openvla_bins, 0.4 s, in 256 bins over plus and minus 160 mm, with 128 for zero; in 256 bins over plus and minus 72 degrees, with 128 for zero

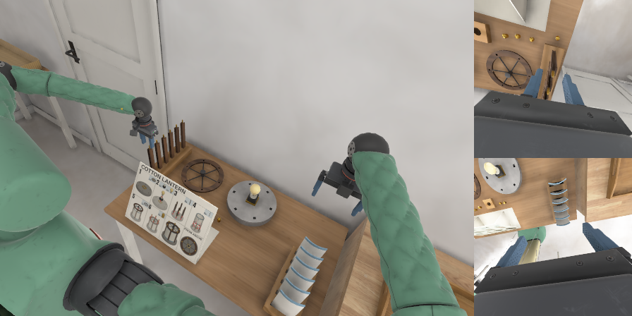R 283 125 795, -12 68 73, 86 43 -26, 110. L -423 -70 1306, -10 68 73, -86 -43 28, 40. Base. Camera 1981, 11 -68 -73

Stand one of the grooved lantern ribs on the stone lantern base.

128 128 128 128 128 128 255 128 131 133 128 128 128 93 128 128 128
